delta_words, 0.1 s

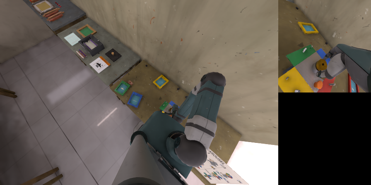R 329 936 177, -1 100 1, 49 0 87, 30, tips 13 15 124, 15 76 125, 7 44 65. Base. Camera 1892, 0 93 36, 100 0 0

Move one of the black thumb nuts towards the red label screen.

R right 0 tipaway 0 open 2t501499500i500503500m500500507 B500500500
